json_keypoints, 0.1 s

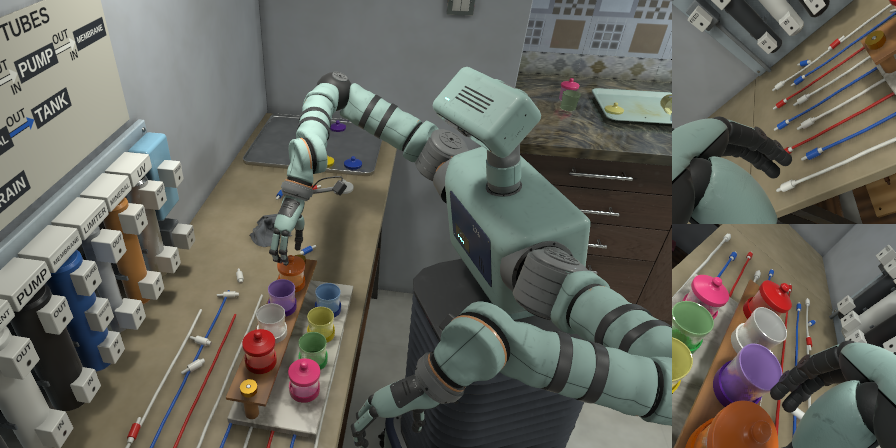R 496 -62 1026, 0 5 -100, 70 71 4, 41, tips 12 12 105, 20 66 105, 6 66 105. L 439 400 1062, 0 0 -100, -100 4 0, 64, tips 13 -1 105, 20 -77 105, 5 -78 105. Base. Camera 616 799 1727, -20 -78 -59, -97 24 0
{"right": {"points": [495.5, -68.0, 1145.9, 474.6, -83.3, 1024.9, 517.5, -40.2, 1027.3], "thumb": [12.3, 12.3, 104.6], "index": [20.0, 65.8, 105.5], "middle": [5.7, 65.6, 104.8]}, "left": {"points": [438.5, 400.6, 1182.2, 396.8, 401.9, 1062.2, 480.6, 398.3, 1062.3], "thumb": [13.2, -0.9, 104.5], "index": [19.8, -77.2, 105.2], "middle": [4.9, -77.6, 105.3]}, "base": [0.0, 0.0, 0.000]}

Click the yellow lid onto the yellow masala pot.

{"right": {"points": [488.7, -88.4, 1160.6, 467.6, -103.6, 1039.6, 510.9, -60.8, 1041.9], "thumb": [12.2, 12.4, 104.6], "index": [19.6, 66.7, 105.0], "middle": [5.8, 65.5, 104.8]}, "left": {"points": [438.4, 400.6, 1182.1, 396.5, 402.0, 1062.0, 480.8, 398.4, 1062.2], "thumb": [13.3, -0.5, 104.5], "index": [19.8, -77.2, 105.1], "middle": [4.9, -77.7, 105.3]}}
